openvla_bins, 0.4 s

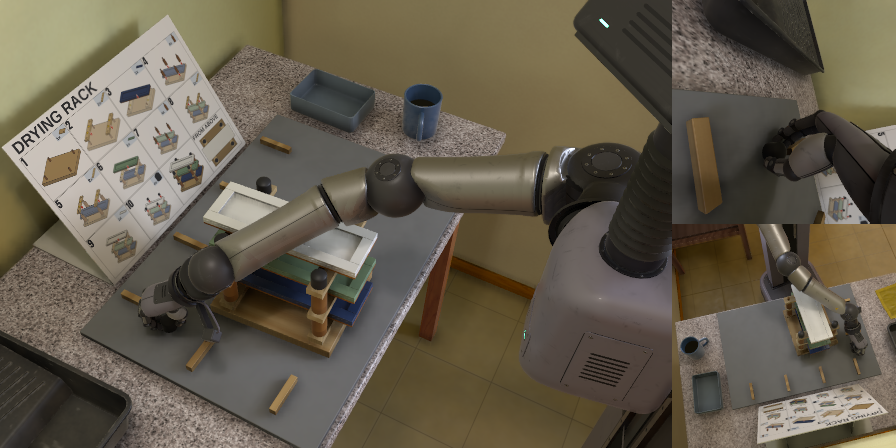R -281 163 1214, -2 47 88, -100 1 -3, 19, tips 13 22 104, 20 53 105, 5 54 105, -9 34 55. Base. Camera 1055, 1 -66 -75

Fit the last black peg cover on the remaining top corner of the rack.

131 113 112 128 129 129 6 128 132 126 127 123 126 128 125 126 128 128 126 128 128 128
